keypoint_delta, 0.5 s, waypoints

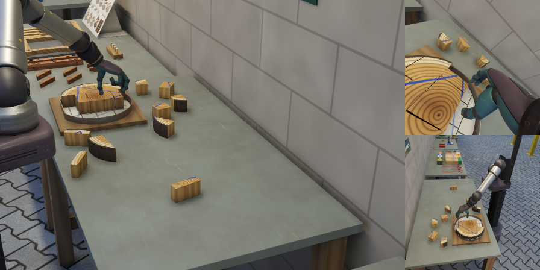R -335 785 2008, 0 100 0, 91 0 42, 67, tips 15 5 124, 24 88 125, 6 88 125, -10 41 66, -21 39 60. Base. Camera 892, 0 44 90, 100 -1 0

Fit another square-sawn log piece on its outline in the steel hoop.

R689522481504501493495501510t500500500i500500500m500500500r500500500l500500500 B500500500
